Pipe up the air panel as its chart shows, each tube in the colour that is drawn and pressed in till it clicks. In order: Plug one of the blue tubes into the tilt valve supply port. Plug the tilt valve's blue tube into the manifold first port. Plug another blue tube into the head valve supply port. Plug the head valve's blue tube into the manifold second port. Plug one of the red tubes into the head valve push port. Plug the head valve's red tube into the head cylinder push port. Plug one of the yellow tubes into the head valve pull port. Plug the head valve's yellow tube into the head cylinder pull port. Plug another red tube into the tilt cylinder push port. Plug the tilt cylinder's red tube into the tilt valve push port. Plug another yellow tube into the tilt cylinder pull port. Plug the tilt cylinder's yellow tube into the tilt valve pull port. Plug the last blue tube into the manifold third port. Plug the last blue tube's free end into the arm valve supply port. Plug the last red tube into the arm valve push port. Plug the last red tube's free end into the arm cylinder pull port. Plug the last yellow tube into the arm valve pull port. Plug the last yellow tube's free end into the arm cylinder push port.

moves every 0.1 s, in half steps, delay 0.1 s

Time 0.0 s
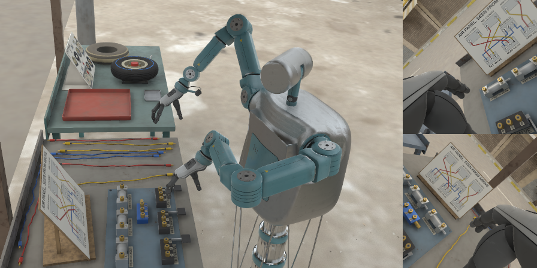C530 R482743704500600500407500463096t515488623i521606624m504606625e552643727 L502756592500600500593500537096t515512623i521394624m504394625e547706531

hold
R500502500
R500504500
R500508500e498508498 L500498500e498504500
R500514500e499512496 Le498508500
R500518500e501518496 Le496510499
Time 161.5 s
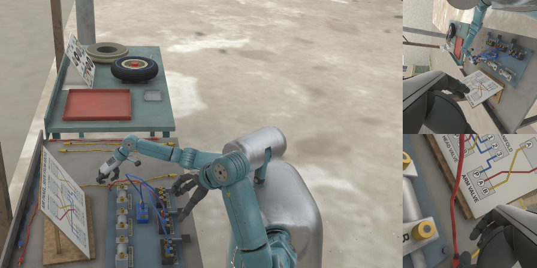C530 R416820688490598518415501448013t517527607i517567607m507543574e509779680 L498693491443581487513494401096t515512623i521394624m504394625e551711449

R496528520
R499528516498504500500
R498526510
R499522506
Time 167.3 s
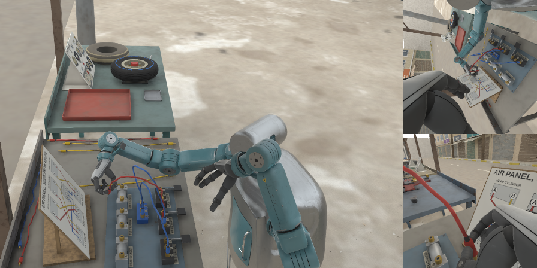C530 R431782617550573454432500427001t518535606i519557607m507544563e486776670 L518693505446581478529494404096t515512623i521394624m504394625e578711472

B485466532
B490479520
B496492508
hold
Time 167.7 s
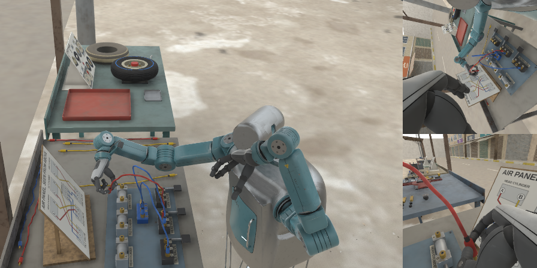C530 R432782619555573459440500420001t518535606i519557607m507544563e481776676 L530693516448581473538494408096t515512623i521394624m504394625e592711489

hold
hold
hold
hold
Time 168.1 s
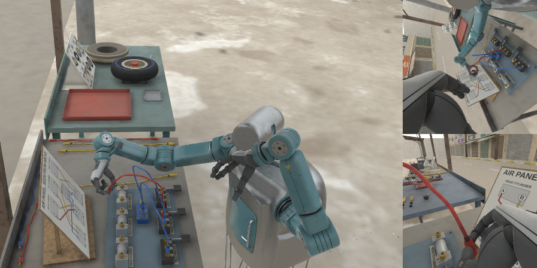C530 R431782618555573459440500420001t518535606i519557607m507544563e481776676 L530693515448581473538494408096t515512623i521394624m504394625e592711488

hold
R512500478498500498500
R525498454495498495500
R536500430494498491500
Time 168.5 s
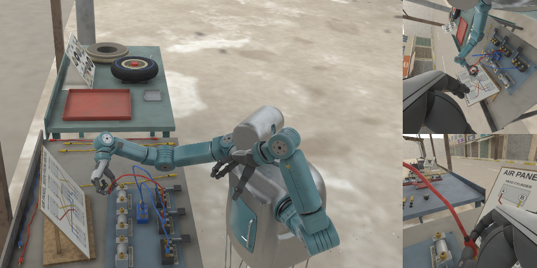C530 R432782616555573459440500420001t518535606i519557607m507544563e481777675 L530693515448581473538494408096t515512623i521394624m504394625e592711489

R543504415492498488500
R545510405491496486500
R543516403489496486500
R538526401489496484500
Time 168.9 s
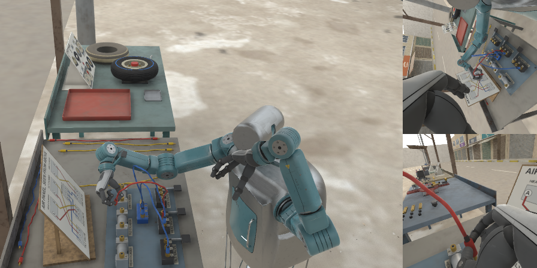C530 R441783599561566456442500419001t518535606i519557607m507544563e483783668 L530693515448581473538494408096t515512623i521394624m504394625e592711489

R531540404489496484500
R521554412489496484500
R513564423489496484500
R508566440490498488500
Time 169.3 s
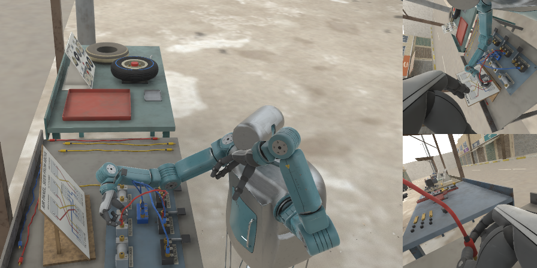C530 R448791579570554454445501417001t518535606i519557607m507544563e486788655 L530693515448581473538494408096t515512623i521394624m504394625e592711489

R506564460493498493500
R504554478497500495500
R500542490498500498500
R498524498
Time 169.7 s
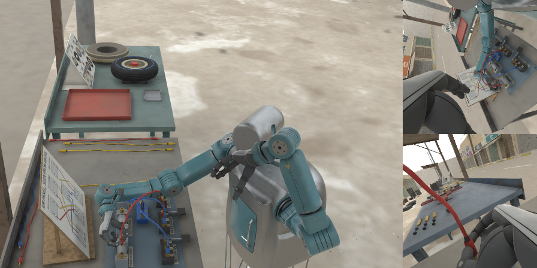C530 R450803569575546452446500416001t518535606i519557607m507544563e488788647 L530693515448581473538494408096t515512623i521394624m504394625e592711489

R500508500500500500500
hold
hold
hold
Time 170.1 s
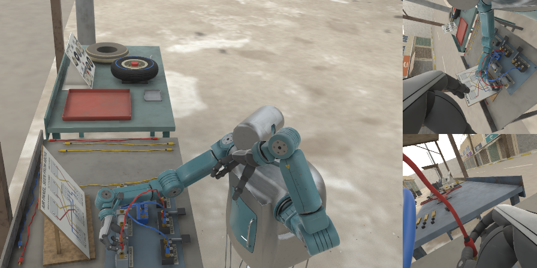C530 R450807569575545452446500416001t518535606i519557607m507544563e489788646 L530693515448581473538494408096t515512623i521394624m504394625e592711489

hold
hold
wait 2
R498508498487500506500
R498516498477500512500
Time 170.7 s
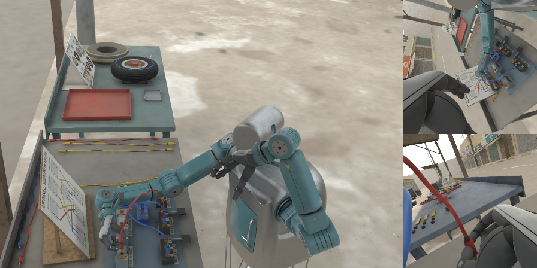C530 R450807569575545452446500416001t518535606i519557607m507544563e489788646 L530693515448581473538494408096t515512623i521394624m504394625e592711489

R500514498482502509500
R500504498
hold
hold
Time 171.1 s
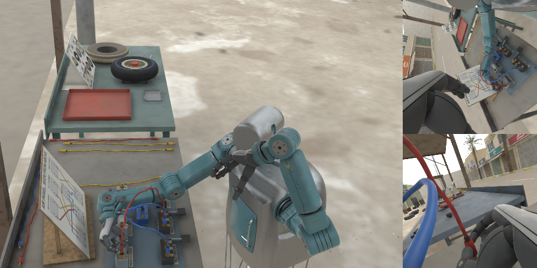C530 R450809568572544447446487417001t518535606i519557607m507544563e490791646 L530693515448581473538494408096t515512623i521394624m504394625e592711489

hold
hold
hold
hold
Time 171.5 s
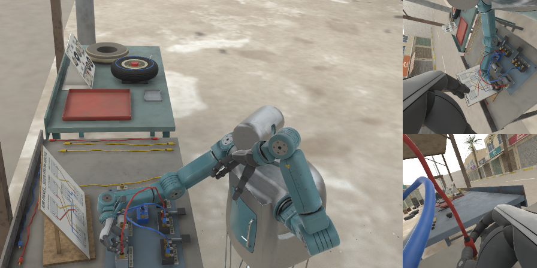C530 R450809568572544447446488417001t518535606i519557607m507544563e490791646 L530693515448581473538494408096t515512623i521394624m504394625e592711489

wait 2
Rt502516492i503484490m500501500
R500500500502498500500
R500502500
R500506500502500500500
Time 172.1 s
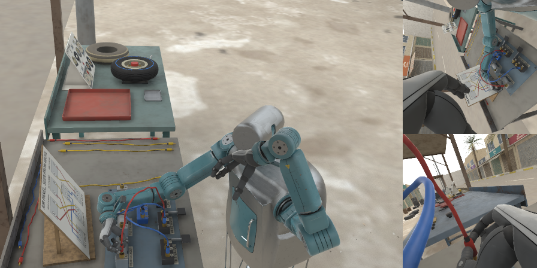C530 R450809568573544447447488416001t518535606i519557607m507545563e490791646 L530693515448581473538494408096t515512623i521394624m504394625e592711489

R500508500
R500508500
R500506500
hold
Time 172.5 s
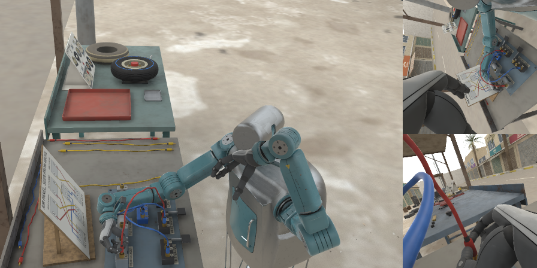C530 R450810568573545448447489416001t518535606i519557607m507545563e490790646 L530693515448581473538494408096t515512623i521394624m504394625e592711489

hold
hold
R500506500
R500510500498500502500
R500514500
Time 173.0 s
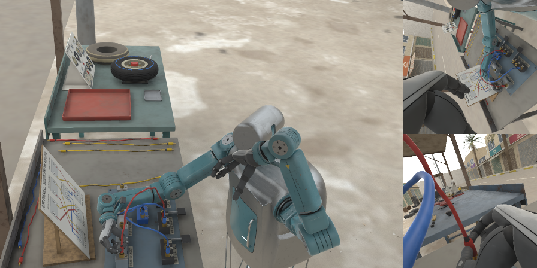C530 R450810568573545448447488416001t518535606i519557607m507545563e490790646 L530693515448581473538494408096t515512623i521394624m504394625e592711489

R500518502495500503500
R502518502493500505500
R502520502493500505500
R502524502495500503500
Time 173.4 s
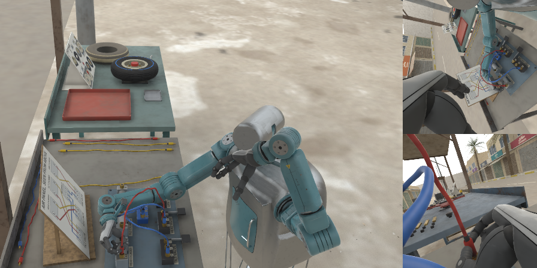C530 R450811568571545446447483417001t519535606i519557607m507545563e490791646 L530693515448581473538494408096t515512623i521394624m504394625e592711489

R502526502498500502500
R502530502
R502526502500500498500
hold
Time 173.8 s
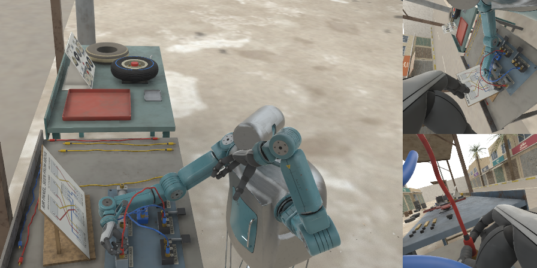C530 R450813568570544444448479417001t520535605i519557607m507545563e491791645 L530693515448581473538494408096t515512623i521394624m504394625e592711489

hold
R502512500t499514493i502485491
R502502500t499506497i501493496
R502502500t501500500i500499500
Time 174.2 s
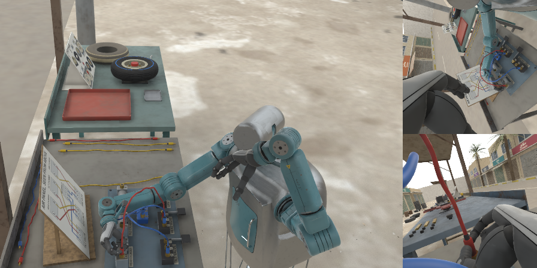C530 R450813568570544444448479417001t520535606i520557607m507545563e491791645 L530693515448581473538494408096t515512623i521394624m504394625e592711489

R499500504t501499500i500501500
R484490517t501498500i500501500
R467474534500502500500t500497500i500501499
R450456558502506502500t500496500i500502499
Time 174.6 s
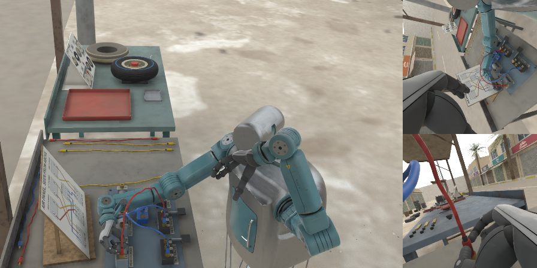C530 R448811570570544445447480417004t521533606i519560608m507545563e490791646 L530693515448581473538494408096t515512623i521394624m504394625e592711489

R441444572503510505500t498495502i498507500m500499505
R441438582507516507500t497496501m500498507
R444436587511522508500m500498507
R452440590514528511500m500500506
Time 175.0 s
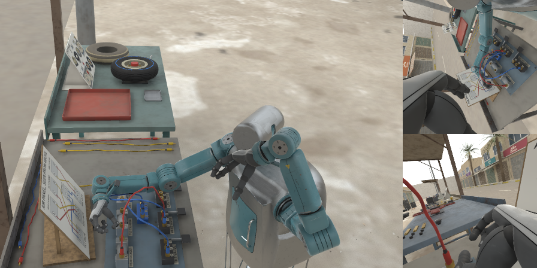C530 R435800586563549440440481422012t518528607i518566607m507543568e486786654 L530693515448581473538494408096t515512623i521394624m504394625e592711489

R458444590516534513500m500500505e508514587
R466458581518538514500
R471470568520540512500
R474484552522540512500
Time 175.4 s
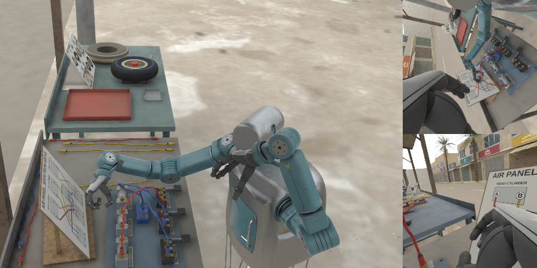C530 R426789604541562434424484437013t518527607i517567607m507543574e487789672 L530693515448581473538494408096t515512623i521394624m504394625e592711489

R478492541522540512500
R481500533522536510500
R483504525521532508500
R486506518517526507500
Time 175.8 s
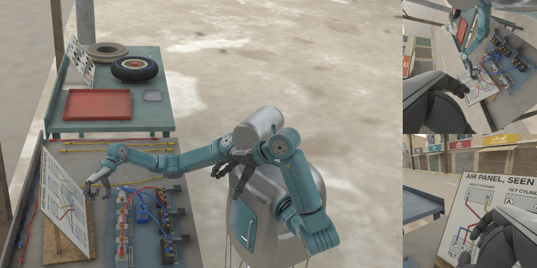C530 R420788613517576437410485458013t518527607i517567607m507543574e490790682 L530693515448581473538494408096t515512623i521394624m504394625e592711489

R492506511513520507500
R495504507507512503500
hold
R500502500
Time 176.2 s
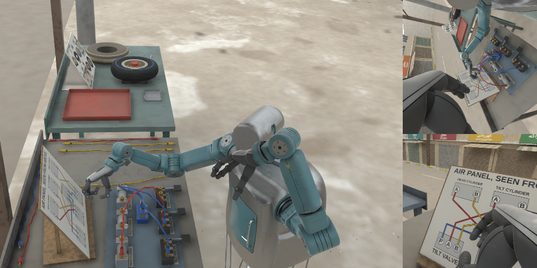C530 R418789615506581442406485469013t518527607i517567607m507543574e491791685 L530693515448581473538494408096t515512623i521394624m504394625e592711489

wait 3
B500502496
B499506486
B498513473
B498519459
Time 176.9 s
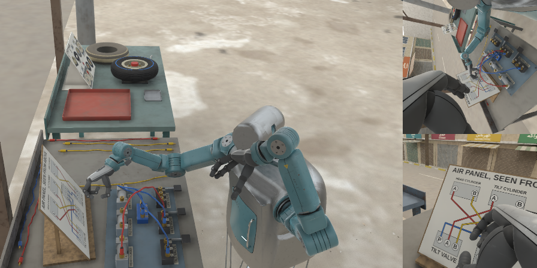C530 R419790617505581441406485471013t518527607i517567607m507543574e493791686 L529693515448581474537494407096t515512623i521394624m504394625e590711488

B497524448
B497528439
B497531433
B497532430
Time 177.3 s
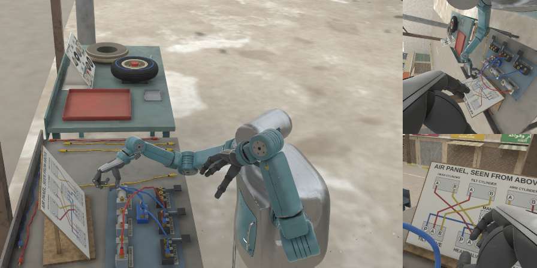C530 R426790635496581441402485486013t518527607i517567607m507543574e509791691 L519693517444581482522494403096t515512623i521394624m504394625e575711480

B496531430
B496530433
B497527440
B498523449
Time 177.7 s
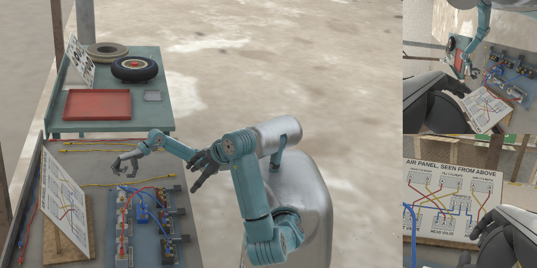C530 R440790658483581444401485507013t518527607i517567607m507543574e534791695 L506693523442581495500494400096t515512623i521394624m504394625e553711475

B498518460
B498512473
B499505487
hold
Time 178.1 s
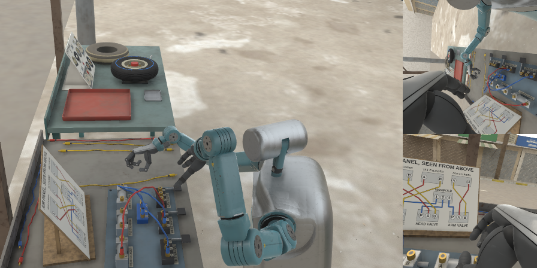C530 R451790670476581446403485520013t518527607i517567607m507543574e549791694 L498693527442581502488494401096t515512623i521394624m504394625e539711474

hold
hold
hold
hold
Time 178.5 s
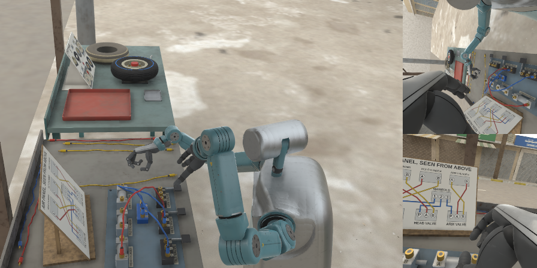C530 R451790670476581446403485520013t518527607i517567607m507543574e549791694 L498693528442581502487494401096t515512623i521394624m504394625e539711474

hold
R504510511507508495500
R508520522514518491500
R512530533519526487500
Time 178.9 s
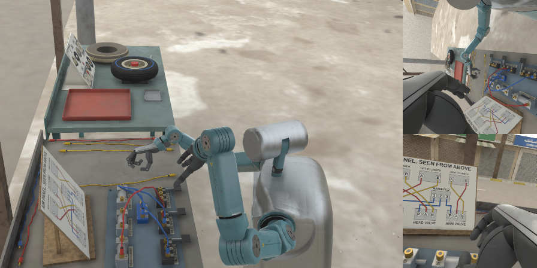C530 R451790671476582448403486522013t518527607i517567607m507543574e549791695 L498693528442581502487494401096t515512623i521394624m504394625e539711474

R515536540521532484500
R516540544526534481500
R518540544527534479500
R517538546527534477500
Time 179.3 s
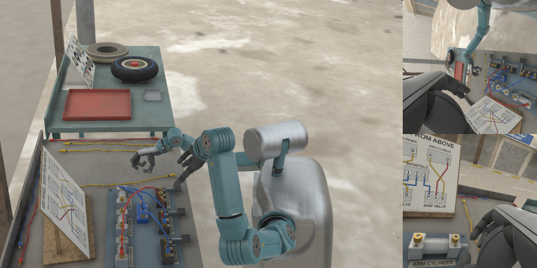C530 R454798680477592467409492541013t518527607i517567607m507543574e552791696 L498693528442581502487494401096t515512623i521394624m504394625e539711474

R519538549527536477500
R521538549527534477500
R523538547525534474500
R525534550523534474500
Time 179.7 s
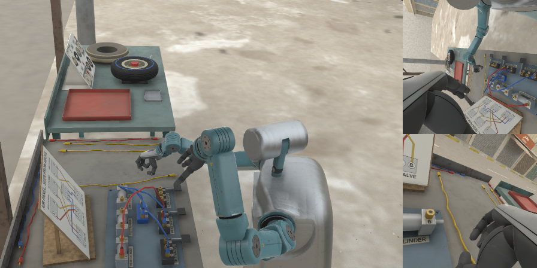C530 R459807691488599491421496562013t518527607i517567607m507543574e550789696 L498693528442581502487494401096t515512623i521394624m504394625e539711474

R527532552524534472500
R529530552522532470500
R532528553521532467500
R536524556519530467500
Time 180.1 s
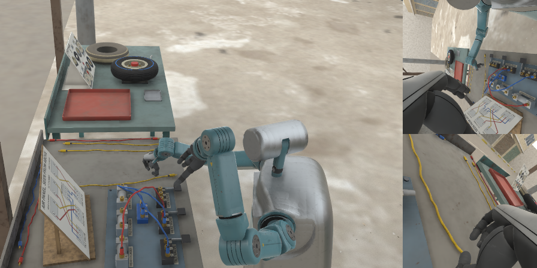C530 R465814703508599508439498579013t518527607i517567607m507543574e546787694 L498693528442581502487494401096t515512623i521394624m504394625e539711474

R536522556517530467500
R537522552517528467500
R532520545515526466500
R526518536512524470500
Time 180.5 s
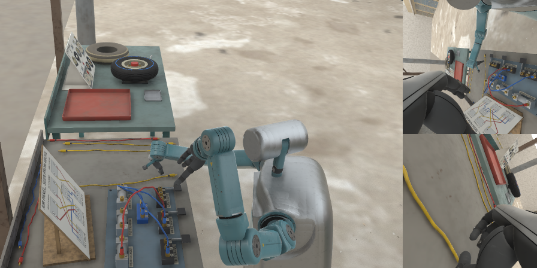C530 R474819715535592516458500591013t518527607i517567607m507543574e540784691 L498693528442581502487494401096t515512623i521394624m504394625e539711474

R519516526511520476500
R513516517508514481500
R506512509505510485500
R503506505
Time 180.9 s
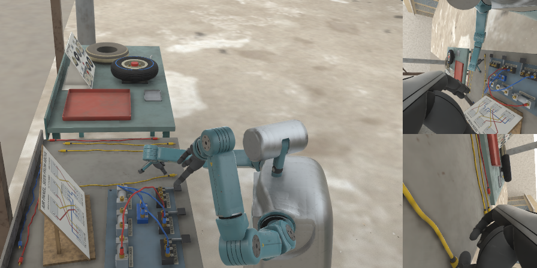C530 R480822721554583516472500596013t518527607i517567607m507543574e533780685 L498693528442581502487494401096t515512623i521394624m504394625e539711474

hold
R500500500500500500500
R500500500
hold
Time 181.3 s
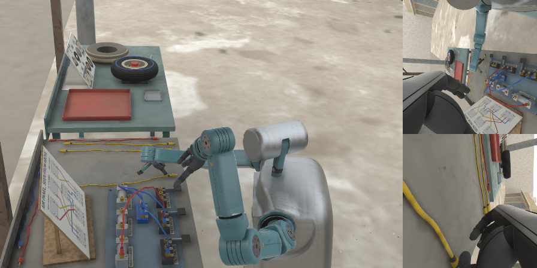C530 R480823722558580515474500597013t518527607i517567607m507543574e531779683 L498693528442581502487494401096t515512623i521394624m504394625e539711474

R502502500
R509508498500496500500
R517518495500492502500
R524526494500490502500
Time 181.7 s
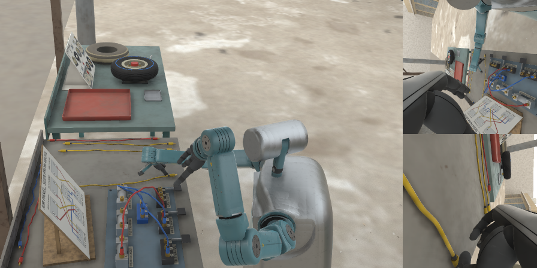C530 R481824721557580516472500596013t518527607i517567607m507543574e532780684 L498693528442581503487494401096t515512623i521394624m504394625e539711474

R525526497500492502500
R523524498500494500500
R518522501
R514518503
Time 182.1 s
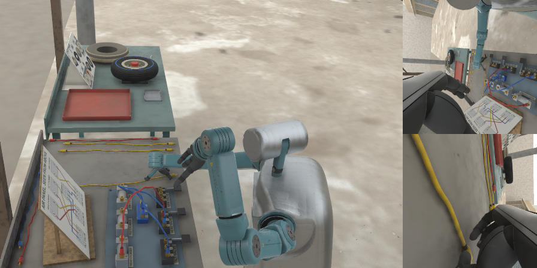C530 R486829721555581520467500594013t518527607i517567607m507543574e540786689 L498693528442581503487494401096t515512623i521394624m504394625e539711474

R510514502
hold
R502506500500500500500
Rt500502501i500498501
Rt500505501i500496501
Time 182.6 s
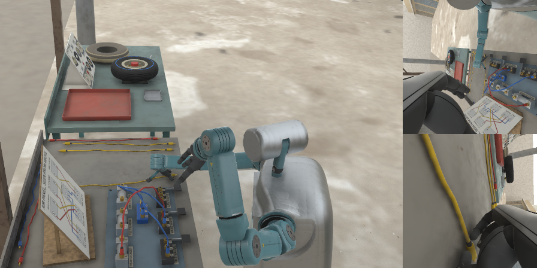C530 R487831721555581520467500594012t517528606i517567607m507543574e542788690 L498693528442581503487494401096t515512623i521394624m504394625e539711474

hold
Rt501503500i501495500
R502508500i501495500
Rt501501500
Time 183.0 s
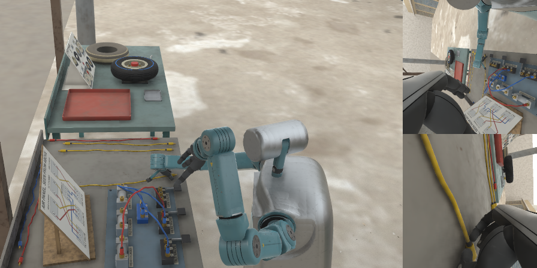C530 R488831721555581520467499594005t517532606i518562607m507543574e542788690 L498693528442581503487494401096t515512623i521394624m504394625e539711474

Rt500502500i500496501
Rt500503500i500496501
Rt501499500i500500501
Rt501505497i501495497m500500499
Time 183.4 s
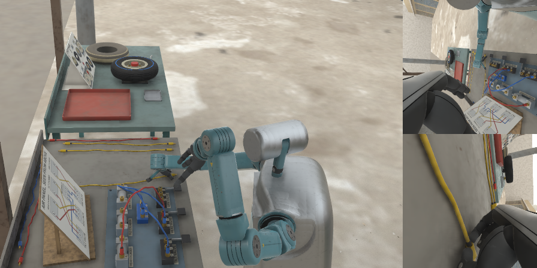C530 R487831722555581520467499594002t517534606i518559608m507543574e542788690 L498693528442581503487494401096t515512623i521394624m504394625e539711474

R502508498t502511494i502489494m500500497
Rt502516491i503485491
Rt502515492i503486492m500500497
Rt502516492i503484492m500500497
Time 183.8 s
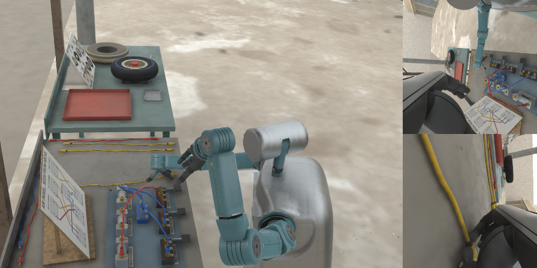C530 R488831721555581520467499594001t517535605i519559607m507543571e542788690 L498693528442581503487494401096t515512623i521394624m504394625e539711474

Rm500500497
Rm500500497
hold
R500500500500500500500i503484491m500500497
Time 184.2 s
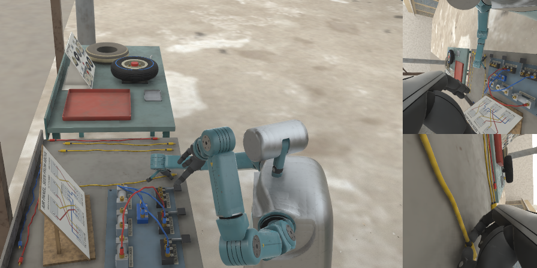C530 R488831722555581520467499594001t517535606i519559607m507543568e542788690 L498693528442581503487494401096t515512623i521394624m504394625e539711474

hold
R500502502t502516490m500500497
hold
R500500500
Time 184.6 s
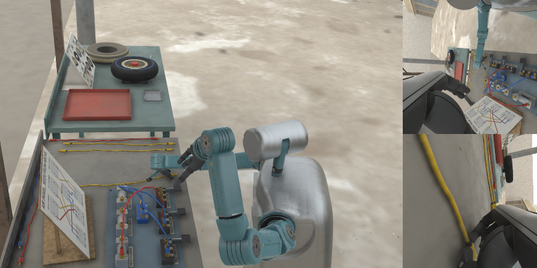C530 R488831722554582520467499594001t517534606i518559608m507543564e542788690 L498693528442581502487494401096t515512623i521394624m504394625e539711474

Rm500501499
hold
hold
Rt502516491i503485490m500501499
Rt501508496i501492496
